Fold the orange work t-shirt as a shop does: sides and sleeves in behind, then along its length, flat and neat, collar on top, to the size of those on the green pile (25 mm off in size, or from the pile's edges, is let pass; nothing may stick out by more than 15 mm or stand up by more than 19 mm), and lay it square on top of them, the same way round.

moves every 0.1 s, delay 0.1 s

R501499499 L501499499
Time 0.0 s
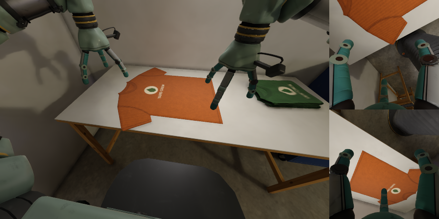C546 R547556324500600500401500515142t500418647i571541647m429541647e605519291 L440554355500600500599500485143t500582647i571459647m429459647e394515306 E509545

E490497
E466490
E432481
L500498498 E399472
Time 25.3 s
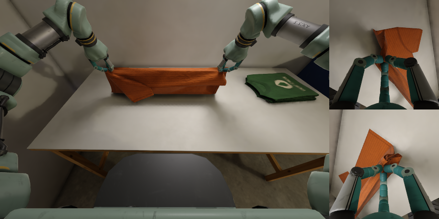C549 R573573382500593536499536407003t500489644i508503643m491503643e610530300 L427573383500593536501464593003t500511644i508496643m491497643e389539305 E500548

R500516480 L499516480
R500517481 L500517481
R500519482499500500500 L500519482
R500519482 L500520482
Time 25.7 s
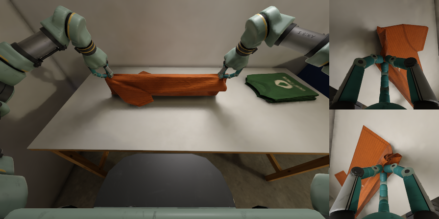C549 R573578375500593536499536407003t500489644i508503643m491503643e615533297 L426578376500593536501464593003t500511644i508496643m491497643e384542301 E500548

R500520483 L499520483
R500521483 L500520483499500500500
R501521483 L500520483
R500520483 L500520483
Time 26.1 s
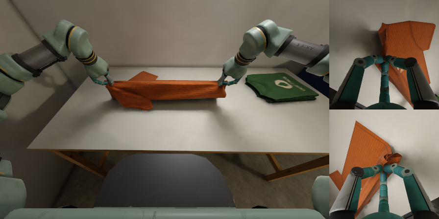C549 R573585370500594535499535406003t500489644i508503643m491503643e618536294 L426585371500594535501465594003t500511644i508496643m491497643e380547299 E500548

R501520483499500500500 L500520483
R500519483 L499519483
R500518483 L500518483
R500517482 L499517482499500500500
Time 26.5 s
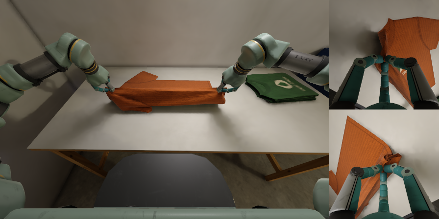C549 R573592364500594535499535406003t500489644i508503643m491503643e621540292 L426592366500594535501465594003t500511644i508496643m491497643e378551296 E500548

R500515482 L500515482
R500514481499500500500 L500514481
R500512481 L500512481499500500500
R500511481 L500511481
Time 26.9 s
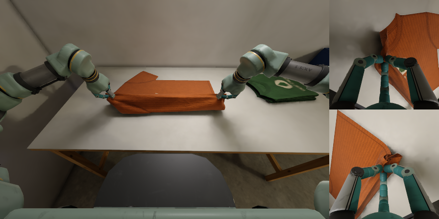C549 R573598359500594534499534406003t500489644i508503643m491503643e624543289 L426598360500594534501466594003t500511644i508496643m491497643e375554293 E500548

R500510481499500500500 L499510481498500500500
R501509481 L499509481
R500508481498500500500 L500509481
R500507481 L500508481499500500500
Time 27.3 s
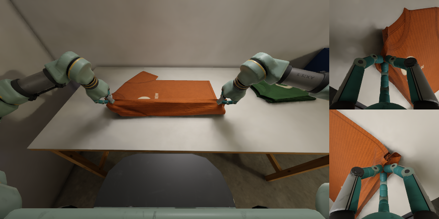C549 R573602353500594533499533406003t500489644i508503643m491503643e626545287 L426602354500594533501467594003t500511644i508496643m491497643e372556290 E500548

R500507482 L500507482
R500506483499500500500 L499505483499500500500
R500505484 L500505484
R500504485 L500504485
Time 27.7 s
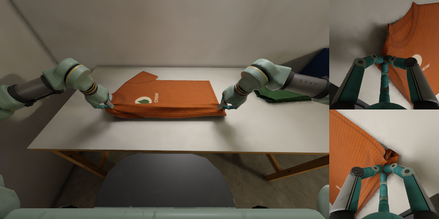C549 R573605347500595532499532405003t500489644i508503643m491503643e628546284 L426605349501595532501468595003t500511644i508496643m491497643e370557287 E500548

R500503489499500500500 L500503489499500500500
hold
hold
hold
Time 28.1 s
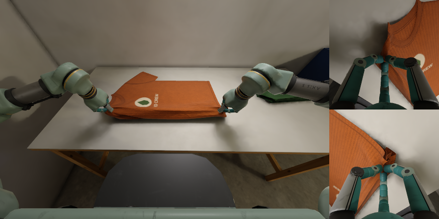C549 R573606344500595531499531405003t500489644i508503643m491503643e629547283 L426606345500595531501469595003t500511644i508496643m491497643e369558286 E500548

hold
R500498499
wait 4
R500501496 L500501496
R500504493 L500504492
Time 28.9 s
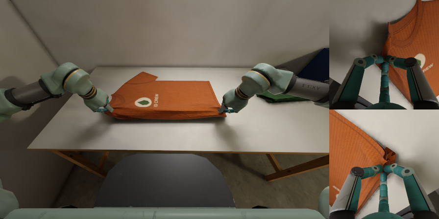C549 R573606343500595531499531405003t500489644i508503643m491503643e629547283 L426606345501595531501469595003t500511644i508496643m491497643e369558286 E500548

R500507489499500500500 L499507489499500500500
R501508487 L499508487
R501508485 L499509486498499500500
R500509484499500500500 L500509484
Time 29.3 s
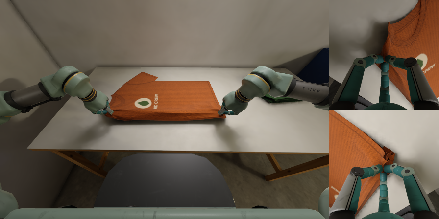C549 R573608341500595530499530405003t500489644i508503643m491503643e630548282 L426608342501595530501470595003t500511644i508496643m491497643e368559284 E500548

R500510483 L500509483
R500510483498500500500 L500509482499500500500
R500509482 L499509482498500500500
R500509481498501500500e503501495 L499509481
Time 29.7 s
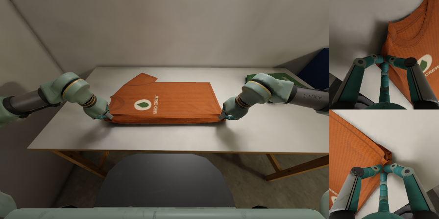C549 R573612336500596529499529404003t500489644i508503643m491503643e631550279 L426612337500596529500471596003t500511644i508496643m491497643e367560282 E500548

R500509480498500500500 L499509481498500500500
R500508480497500500500 L500508480498500500500
R500507480497500500500 L500507480497500500500
R500507480497500500500 L500506480497500500500
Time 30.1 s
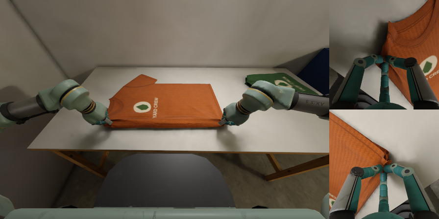C549 R573615330500596527499527404003t500489644i508503643m491503643e633550277 L426615331500596527500473596003t500511644i508496643m491497643e366561279 E500548

R500505480497500500500 L500505481
R500504481 L500505481497500500500
R500503482498500500500 L500503482
R500502483498500500500 L499503482497500500500
